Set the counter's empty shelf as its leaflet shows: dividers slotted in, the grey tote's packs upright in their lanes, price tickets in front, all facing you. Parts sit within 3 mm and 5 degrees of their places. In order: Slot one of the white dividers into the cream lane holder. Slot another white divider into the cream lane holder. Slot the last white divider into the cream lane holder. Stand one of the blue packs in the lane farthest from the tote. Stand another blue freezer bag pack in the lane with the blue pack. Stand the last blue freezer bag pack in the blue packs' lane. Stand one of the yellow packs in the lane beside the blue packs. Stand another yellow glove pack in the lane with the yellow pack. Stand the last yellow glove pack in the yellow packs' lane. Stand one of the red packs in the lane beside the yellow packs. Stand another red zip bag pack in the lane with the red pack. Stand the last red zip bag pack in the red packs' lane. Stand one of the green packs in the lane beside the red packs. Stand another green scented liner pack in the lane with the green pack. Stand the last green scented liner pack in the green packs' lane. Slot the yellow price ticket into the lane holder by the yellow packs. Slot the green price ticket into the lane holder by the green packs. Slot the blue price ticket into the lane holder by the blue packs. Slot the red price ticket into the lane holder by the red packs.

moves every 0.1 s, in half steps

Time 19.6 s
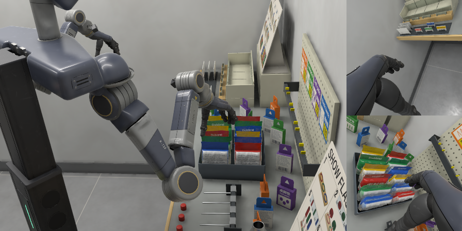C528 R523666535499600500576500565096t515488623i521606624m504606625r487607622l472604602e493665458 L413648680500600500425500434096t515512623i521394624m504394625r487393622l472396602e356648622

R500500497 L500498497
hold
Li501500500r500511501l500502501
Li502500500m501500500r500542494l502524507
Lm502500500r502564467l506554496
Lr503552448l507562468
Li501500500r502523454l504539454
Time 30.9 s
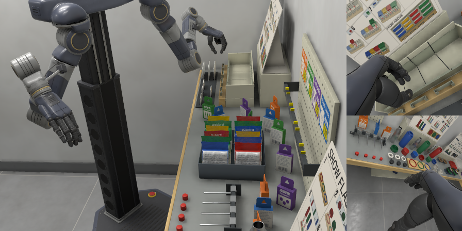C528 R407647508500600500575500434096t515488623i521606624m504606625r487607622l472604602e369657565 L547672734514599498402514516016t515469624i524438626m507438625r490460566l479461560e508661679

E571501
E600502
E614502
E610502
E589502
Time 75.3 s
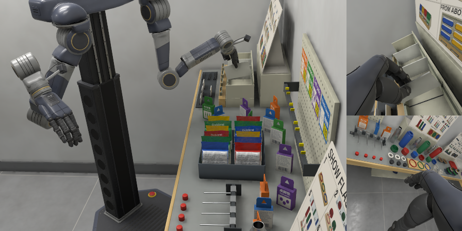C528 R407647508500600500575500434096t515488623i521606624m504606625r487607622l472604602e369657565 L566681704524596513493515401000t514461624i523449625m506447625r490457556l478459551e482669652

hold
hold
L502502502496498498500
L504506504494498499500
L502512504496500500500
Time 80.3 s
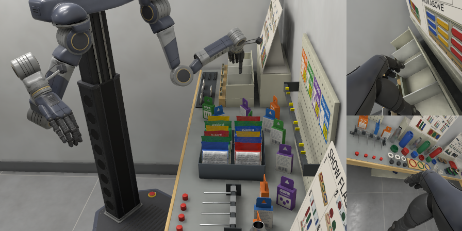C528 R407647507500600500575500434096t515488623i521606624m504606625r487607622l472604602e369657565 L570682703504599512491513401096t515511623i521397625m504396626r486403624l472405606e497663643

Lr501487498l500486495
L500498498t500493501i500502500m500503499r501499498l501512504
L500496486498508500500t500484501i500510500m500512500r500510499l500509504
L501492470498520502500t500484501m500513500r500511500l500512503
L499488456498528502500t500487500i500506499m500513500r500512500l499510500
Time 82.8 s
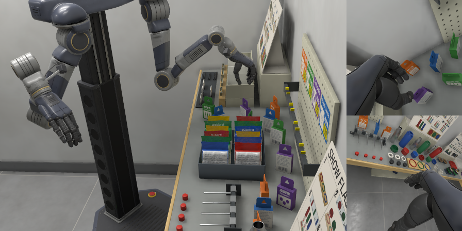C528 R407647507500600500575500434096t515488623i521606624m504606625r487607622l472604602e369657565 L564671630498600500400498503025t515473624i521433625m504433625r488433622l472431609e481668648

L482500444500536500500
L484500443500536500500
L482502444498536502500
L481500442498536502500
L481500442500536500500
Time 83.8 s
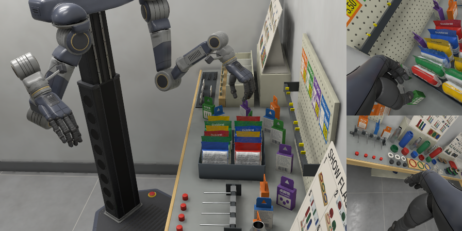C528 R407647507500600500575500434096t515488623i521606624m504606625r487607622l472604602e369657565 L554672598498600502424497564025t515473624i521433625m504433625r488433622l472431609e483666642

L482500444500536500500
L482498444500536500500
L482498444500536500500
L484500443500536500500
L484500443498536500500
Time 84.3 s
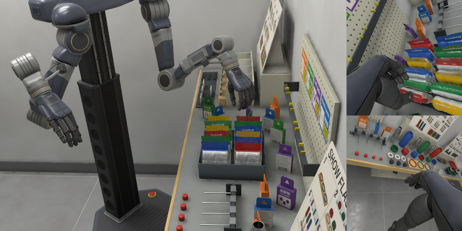C528 R407647507500600500575500434096t515488623i521606624m504606625r487607622l472604602e369657565 L549672579498600504454496589025t515473624i521433625m504433625r488433622l472431609e486663635

L482500444498536500500
L482500444500536500500
L482500444500536500500
L482498444500534502500
L482498444500536500500
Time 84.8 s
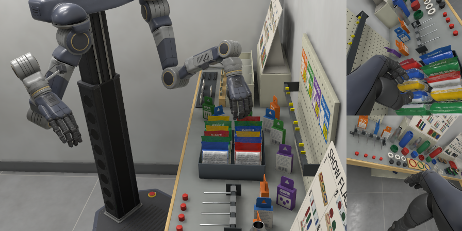C528 R407647507500600500575500434096t515488623i521606624m504606625r487607622l472604602e369657565 L544672564499600505484495599025t515473624i521433625m504433625r488433622l472431609e491658628

L482500444500536500500
L482500444500534500500
L482498446498534500500
L485498457498528500500
L491498471500520500500
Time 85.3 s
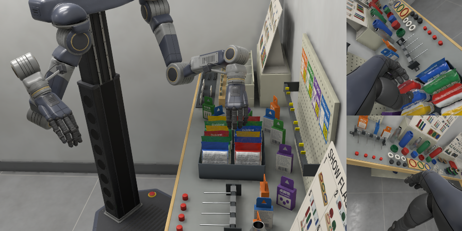C528 R407647507500600500575500434096t515488623i521606624m504606625r487607622l472604602e369657565 L539672548501600505516494598025t515473624i521433625m504433625r488433622l472431609e497651619

L494500487500510500500
hold
hold
L500498502
L500498502
L496500502
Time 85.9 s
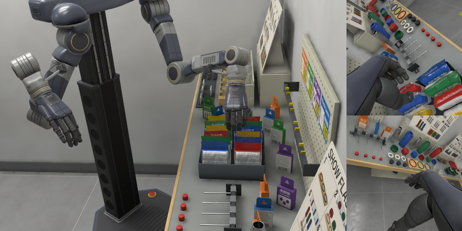C528 R407647507500600500575500434096t515488623i521606624m504606625r487607622l472604602e369657565 L539673546501600506521494598025t515473624i521433625m504433625r488433622l472431609e498649618

L477508496498502500500
L455518491494502501500
L441526491494502501500e459524513
L436532489494502501500
L451542491494502501500
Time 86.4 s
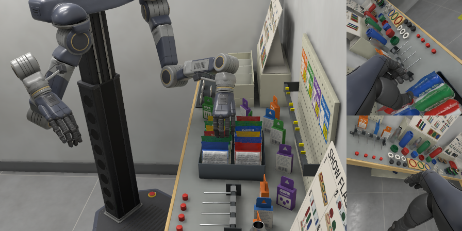C528 R407647507500600500575500434096t515488623i521606624m504606625r487607622l472604602e369657565 L528677543500600502522498597025t515473624i521433625m504433625r488433622l472431609e489654621

L471552495
L488558499
L498556502
L500550504
L500542502
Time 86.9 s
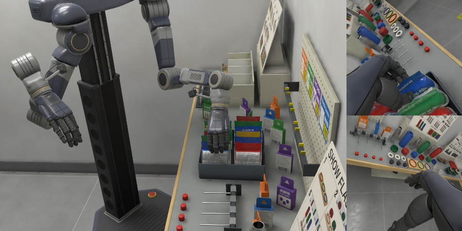C528 R407647507500600500575500434096t515488623i521606624m504606625r487607622l472604602e369657565 L523694542500600500523500597025t515473624i521433625m504433625r488433622l472431609e487658626

L498538502
L498534504
L500520504
Lt500499500
Lm500501500
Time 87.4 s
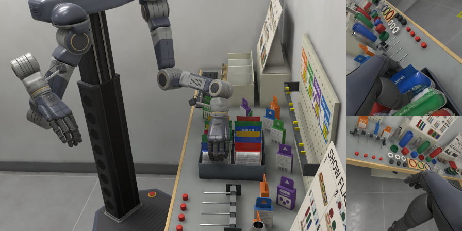C528 R406647507500600500575500434096t515488623i521606624m504606625r487607622l472604602e369657565 L523700542500600500523500597026t515474624i521432625m504433625r488433622l472431609e486659627

Lt500495500i500503500m500504500r500505500l500505500
Li500510500m500505500l500506500
Lt500495500m500505500r500505500l501506500
Lt500494500i500505500m500505500r500506500l501505500
Li500505500m500505500
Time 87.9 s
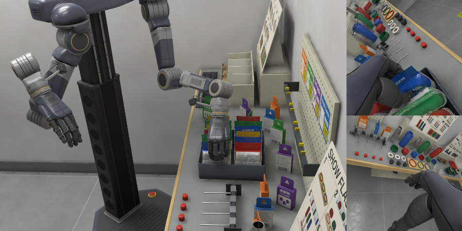C528 R407647507500600500575500434096t515488623i521606624m504606625r487607622l472604602e369657565 L523700542500600500523500597019t515472625i521438626m504437626r487438622l473437609e486659627

Lt500495499i500503499m500501500r500506500l500505500
Lt500490497i499508498m500502499r500506499l500506500
Lt501485496i499510497m500504498r500506499
L500496504t501484495i499510497
L500480504t501486496
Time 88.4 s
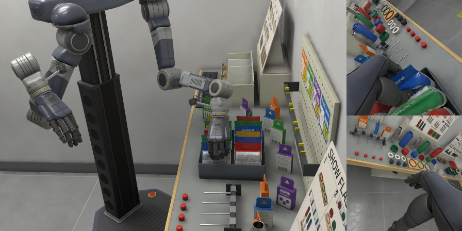C528 R407647507500600500575500434096t515488623i521606624m504606625r487607622l472604602e369657565 L523700542500600500523500597011t516467624i521442626m504441625r487444622l473444610e486659627

L500460502
L498442500
L498430502
L500418502
L500408502502500500500
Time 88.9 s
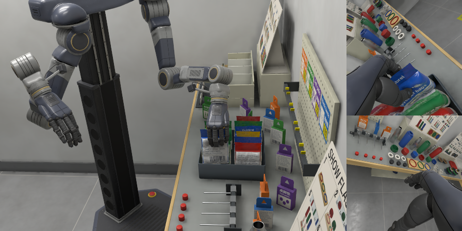C528 R407647507500600500575500434096t515488623i521606624m504606625r487607622l472604602e369657565 L523687542500600500523500597009t516466624i521442625m504442624r487445622l473445610e488657624

L500404502506500499500e510468461
L500404502506500499500e511462456
L498420502506500499500
L498442502
L500468502
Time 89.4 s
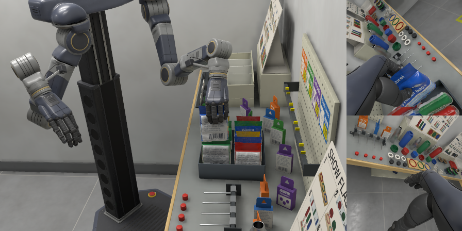C528 R406647507500600500575500434096t515488623i521606624m504606625r487607622l472604602e369657565 L523662542501600504523495597008t516465624i521442625m504442624r487445622l473445610e491649615

hold
L500498504
hold
hold
hold
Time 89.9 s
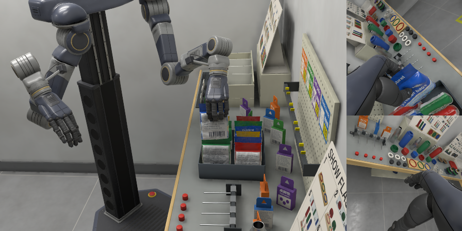C528 R407647507500600500575500434096t515488623i521606624m504606625r487607622l472604602e369657565 L523661542501600505523495597008t516465624i521442625m504442624r487445622l473445610e491648615

L498498504
hold
L498498504
hold
hold
hold
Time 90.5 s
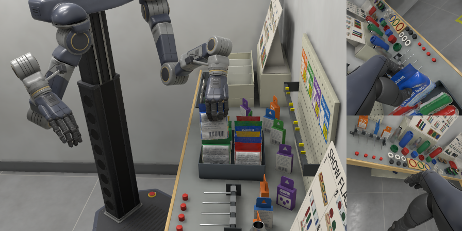C528 R407647507500600500575500434096t515488623i521606624m504606625r487607622l472604602e369657565 L523661542501600505523495597008t516465624i521442625m504442624r487445622l473445610e491649615

L511498529500496500500
L523498560500490500500
L533498583498484500500
L541498596498482500500
L544498602500480500500
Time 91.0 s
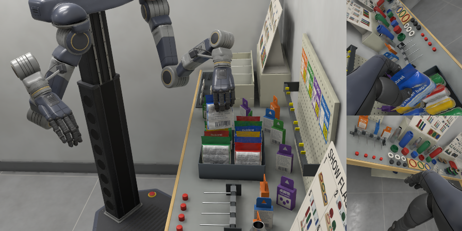C528 R407647507500600500575500434096t515488623i521606624m504606625r487607622l472604602e369657565 L531660561501600503510497599008t516465624i521442625m504442624r487445622l473445610e491655622

L544498602500480500500
L542498602500480500500e501518530
L541498600500482500500
L543498600498482500500
L544498602498480500500
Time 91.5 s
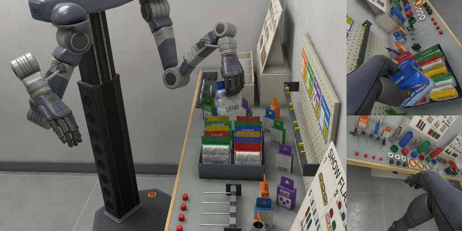C528 R407647507500600500575500434096t515488623i521606624m504606625r487607622l472604602e369657565 L543660589500600501491499600008t516465624i521442625m504442624r487445622l473445610e492660632

L544498604500480500500
L542500602500482500500
L541500600500480500500
L543498600500480500500e534510551
L542496602500482500500e541512576
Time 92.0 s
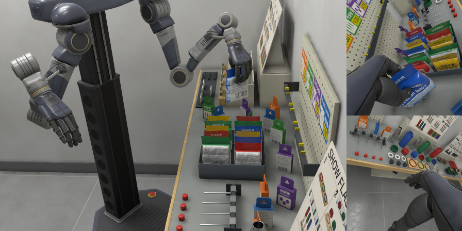C528 R407647507500600500575500434096t515488623i521606624m504606625r487607622l472604602e369657565 L555660617500600501473499596008t516465624i521442625m504442624r487445622l473445610e498663642

L540500604500480500500e533510577
L538500604498480500500e524506570
L536500603498480500500e521502564
L534498603500480498500e518498556
L532498605500480498500e518496550
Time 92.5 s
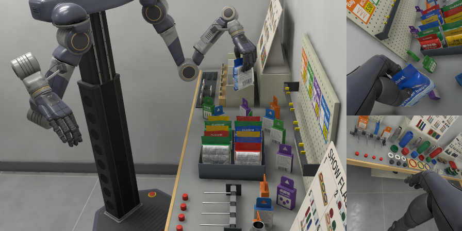C528 R407647508500600500575500434096t515488623i521606624m504606625r487607622l472604602e369657565 L565660645501600500455501589007t516465624i521442625m504442624r487445622l473445610e505664661

L530498605500480500500e515494549
L528498606500480500500e515492545
L526498606498480498500e514490539
L522498606498480498500e516490534
L520498606500480498500
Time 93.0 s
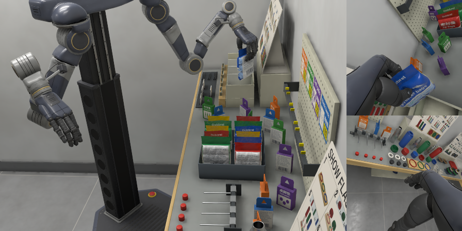C528 R407647508500600500575500434096t515488623i521606624m504606625r487607622l472604602e369657565 L573660675502600498438503579007t516465624i521442625m504442624r487445622l473445610e509662673

L518498607500480498500
L516498607500478498500
L514498609502478498500
L514498607502480498500
L514498607500480498500
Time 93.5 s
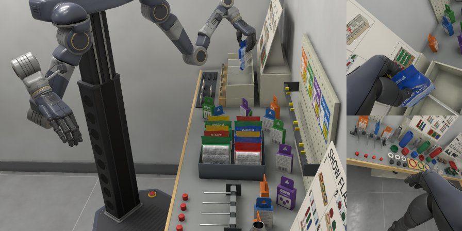C528 R407647508500600500575500434096t515488623i521606624m504606625r487607622l472604602e369657565 L578660705503600498424504565007t516465624i521442625m504442624r487445622l473445610e515656683

L516498607500480498500
L514500607500480498500
L514498605500480498500
L514498605502480498500
L514498607502480498500
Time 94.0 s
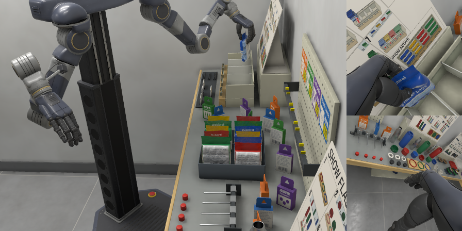C528 R407647508500600500575500434096t515488623i521606624m504606625r487607622l472604602e369657565 L583661735505600498413505549007t516465624i521442625m504442624r487445622l473445610e519647697

L514498607500478498500
L514496605502478498500
L513498601502480498500
L512500587502484496500
L508506570502486496500
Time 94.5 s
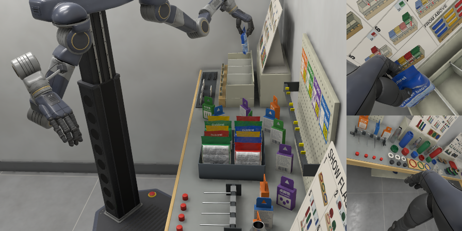C528 R407647508500600500575500434096t515488623i521606624m504606625r487607622l472604602e369657565 L586661760506600498406507534007t516465624i521442625m504442624r487445622l473445610e521633712

L505522542
L504532520502496498500
L503522506
hold
hold
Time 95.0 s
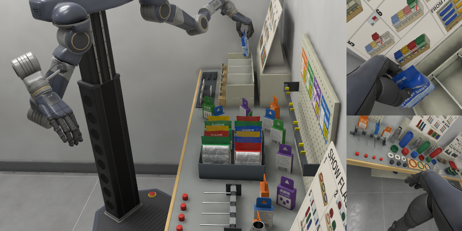C528 R407647508500600500575500434096t515488623i521606624m504606625r487607622l472604602e369657565 L588667766508600499405508530007t516465624i521442625m504442624r487445622l473445610e520630715

L498496498500500498500
hold
hold
hold
hold
hold
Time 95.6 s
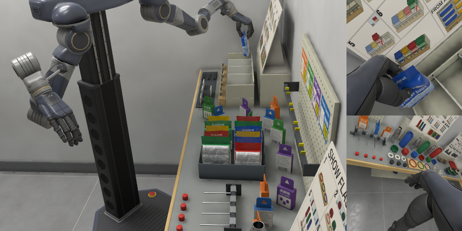C528 R407647508500600500575500434096t515488623i521606624m504606625r487607622l472604602e369657565 L588667766508600499405508530007t516465624i521442625m504442624r487445622l473445610e520630715

hold
hold
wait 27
L498500498
L498518498
L500540496500500498500
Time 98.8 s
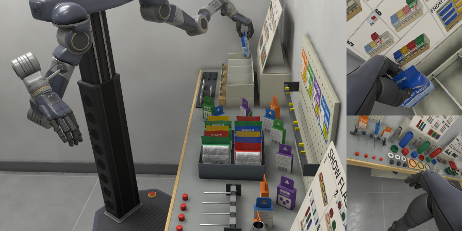C528 R407647508500600500575500434096t515488623i521606624m504606625r487607622l472604602e369657565 L588669766508600499405508530007t516465624i521443625m504442624r487445622l473445610e520630715

L500552496
L500556498500500498500
L500552498
L500546498
L500538500
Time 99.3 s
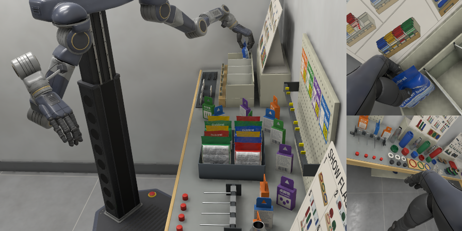C528 R407647508500600500575500434096t515488623i521606624m504606625r487607622l472604602e369657565 L588684765509600498405510530007t516465624i521443625m504442624r487445622l473445610e518633714

L498528500
L498514500t500494498i500504499m500499500r500499500l500498500
Lt500501500i500498500m500496501r500494500l500494500
L498496500t499505501i500494500m500494501r501492499l499490500
Lt500505501i500494500m500495501r501492499l500491500
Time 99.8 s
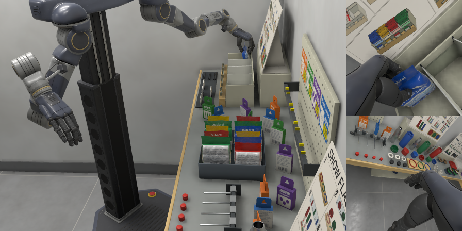C528 R407647508500600500575500434096t515488623i521606624m504606625r487607622l472604602e369657565 L589688765510600498405510530014t515467624i521439626m504438625r487440622l472439610e518632715

Lt500505500i500495499r501494499
Lt500502500i500498500m500499500r500497500
hold
Lt500503500i500498500m500497500r500498500l500496500
L496498500i500498500
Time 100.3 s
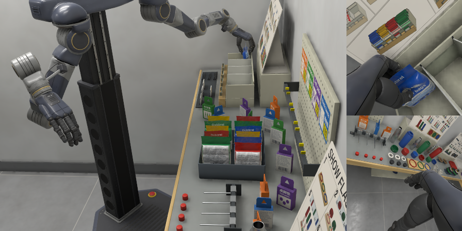C528 R407647508500600500575500434096t515488623i521606624m504606625r487607622l472604602e369657565 L589688765510600498405510530021t515471624i521435625m504436625r488434621l473434610e518632715

Lt500503500i500497500m500496500r500497500l500496500
L496498500t500504500i500496500m500496500r500495500l500496500
L496498498i500496500
hold
Lm500499500
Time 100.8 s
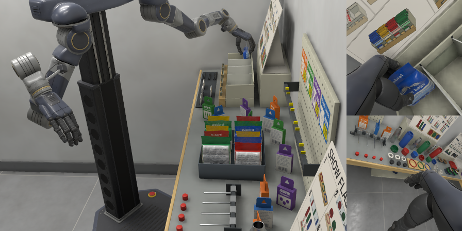C528 R407647508500600500575500434096t515488623i521606624m504606625r487607622l472604602e369657565 L588688766510600498405510530032t515477624i521429625m504430626r488428621l473427610e518633714

hold
L498496500
L498476500500500502500
L498454500500500504500
L500440498500500504500
